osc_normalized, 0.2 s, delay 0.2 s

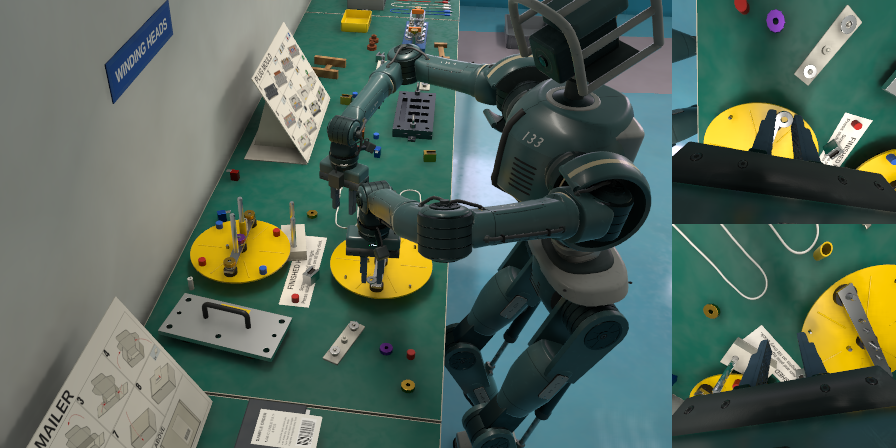R 444 -221 117, -1 1 -100, -77 64 1, 36. L 416 36 110, 1 1 -100, 98 -20 0, 22. Base. Camera 626 1189 1135, -9 -79 -60, -99 12 0

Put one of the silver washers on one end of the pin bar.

[0.010, -0.012, 0.000, 0.000, -0.013, -0.008, 0.35, -0.011, -0.014, -0.005, 0.003, -0.002, -0.020, 1.00, 0.000, 0.000, 0.000]
